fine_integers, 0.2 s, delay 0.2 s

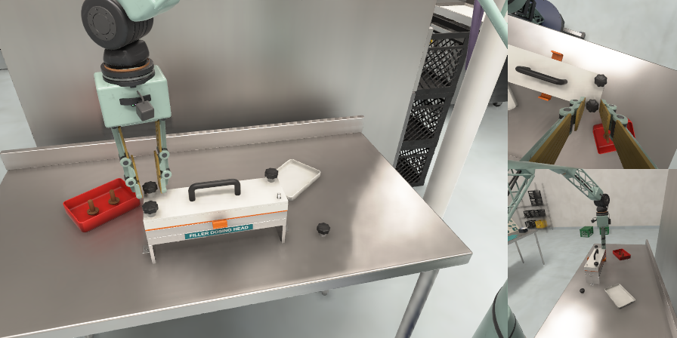R 740 -449 1015, 0 0 -100, 99 16 0, 38. Base. Camera 674 234 1505, -19 -80 -57, -97 23 1
73995,-44860,101533,20321,23939,-10,3788,0,0,0

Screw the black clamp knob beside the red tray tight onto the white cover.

74015,-44842,101515,15707,27193,-12,0,-10,1,0
